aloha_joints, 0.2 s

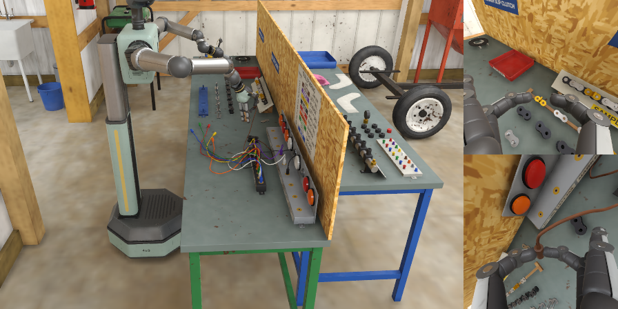R joints 102 55 -110 104 -47 -11 -85, 660 -244 179, 53 21 -82, -60 -59 -54, 7, tips 0 -15 128, 23 87 141, 0 10 132, -23 84 143. L joints 65 87 -76 125 -43 -63 -134, 562 516 227, 73 50 -47, 57 -82 1, 25, tips 0 23 129, 23 -102 129, 0 -20 131, -23 -103 129. Torso joints 821. Base. Camera 420 -2284 1057, 5 87 -49, 100 -6 0
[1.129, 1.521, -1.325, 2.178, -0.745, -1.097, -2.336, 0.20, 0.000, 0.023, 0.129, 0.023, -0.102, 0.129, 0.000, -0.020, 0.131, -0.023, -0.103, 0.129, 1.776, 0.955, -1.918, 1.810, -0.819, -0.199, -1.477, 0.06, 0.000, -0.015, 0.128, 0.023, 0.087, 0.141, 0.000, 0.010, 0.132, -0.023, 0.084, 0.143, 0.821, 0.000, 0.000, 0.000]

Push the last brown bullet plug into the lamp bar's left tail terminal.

[1.128, 1.521, -1.326, 2.177, -0.740, -1.097, -2.339, 0.20, 0.000, 0.023, 0.129, 0.023, -0.102, 0.129, 0.000, -0.020, 0.130, -0.023, -0.103, 0.129, 1.764, 0.935, -1.940, 1.796, -0.779, -0.349, -1.555, 0.00, 0.000, -0.004, 0.121, 0.023, 0.089, 0.140, 0.000, -0.011, 0.116, -0.023, 0.088, 0.140, 0.822, 0.000, 0.000, 0.000]
